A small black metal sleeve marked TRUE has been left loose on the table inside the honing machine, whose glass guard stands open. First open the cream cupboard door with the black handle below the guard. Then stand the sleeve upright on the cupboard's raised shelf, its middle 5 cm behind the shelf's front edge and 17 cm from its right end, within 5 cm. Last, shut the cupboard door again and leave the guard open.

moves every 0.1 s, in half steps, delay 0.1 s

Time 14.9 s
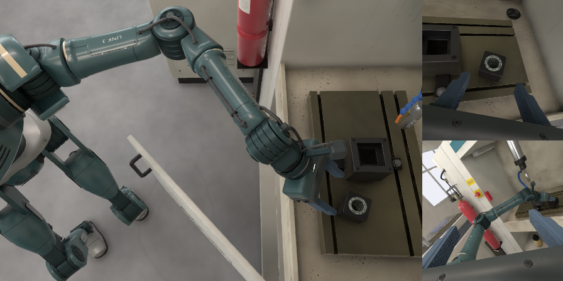C566 R413588280584507554550531419110e350640203 L551669291567570476467500406071e472632366

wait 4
L500502498
hold
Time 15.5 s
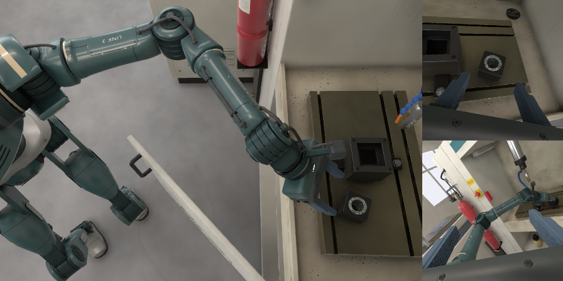C566 R413588280584507554550531419110e350640203 L551669291567570476467500406071e472632366

hold
hold
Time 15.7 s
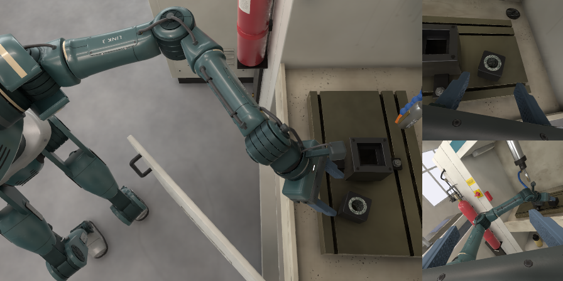C566 R413588280584507554550531419110e350640203 L551670290567570476467500406071e472632366

L512514498502502500500
L527526494502504502500
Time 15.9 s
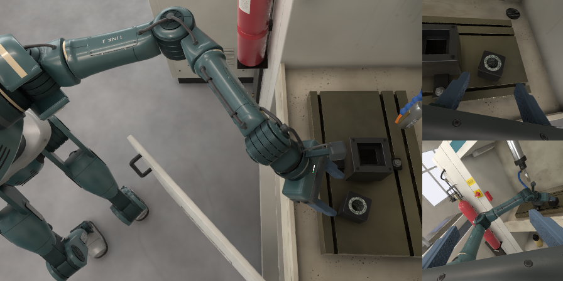C566 R413588280584507554550531419110e350640203 L551670290567570476467500406071e472632366

L537538491500506502500
L537538487
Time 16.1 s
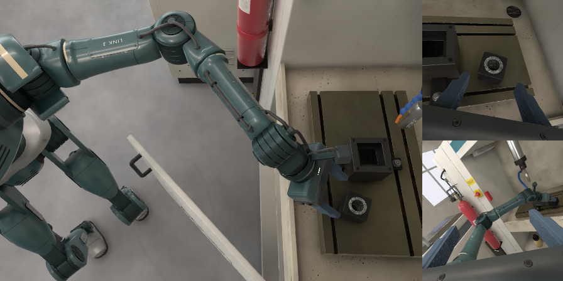C566 R413588280584507554550531419110e350640203 L556674289566571475465500406071e473633362

L535538487500502500500
L533534487
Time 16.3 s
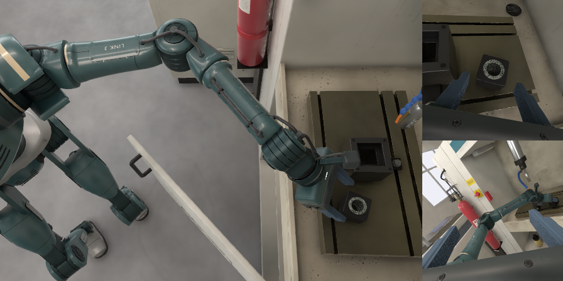C566 R413588280584507554550531419110e350640203 L559678288565571475464500407071e474635358

L529532488
L525528490
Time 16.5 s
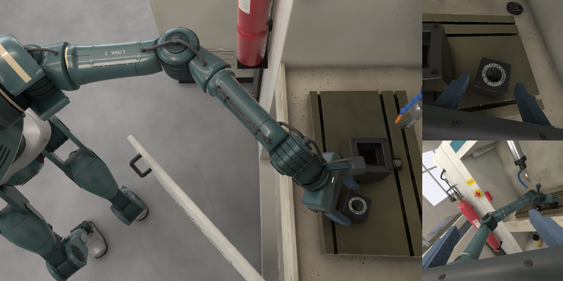C566 R413588280584507554550531419110e350640203 L562681287565571475464500407071e474636356

L521522491
L517518494
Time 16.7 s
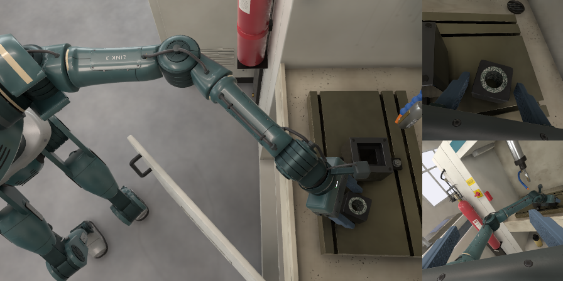C566 R413588280584507554550531419110e350640203 L565685286565571475464500407071e474638351

hold
hold
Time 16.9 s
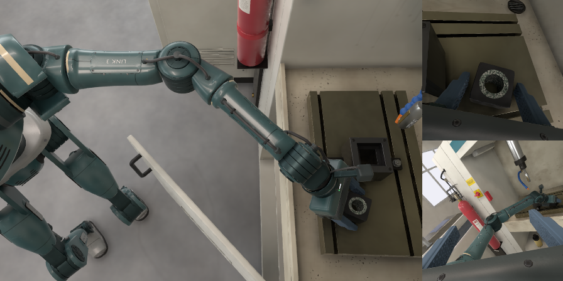C566 R413588280584507554550531419110e350640203 L566686285565571475464500407071e474639349

hold
hold
hold
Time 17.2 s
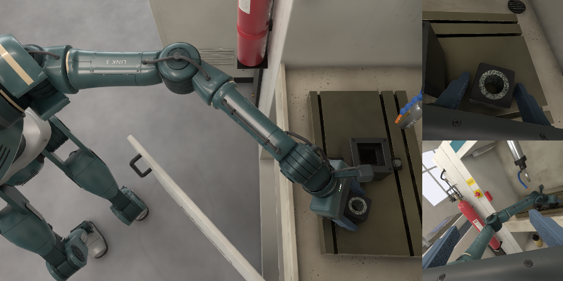C566 R413588280584507554550531419110e350640203 L566686285566571475464500407071e474639349

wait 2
L502500500
hold
L500500500
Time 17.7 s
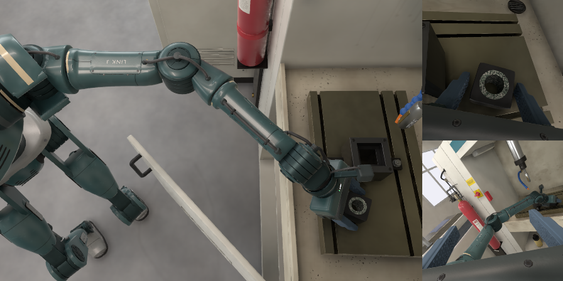C566 R413588280584507554550531419110e350640203 L566686286566571475464500407071e474639349

hold
hold
L500500500500500500460
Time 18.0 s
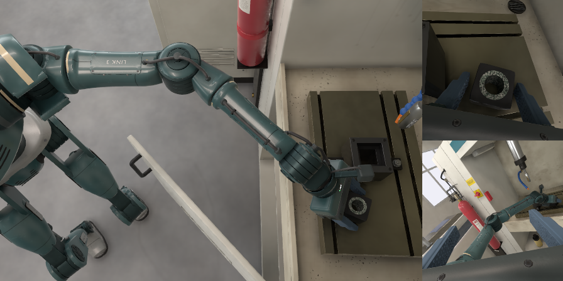C566 R413588280584507554550531419110e350640203 L566686286566571475464500407071e474639349

L500500500500500500460
L500500500500500500460
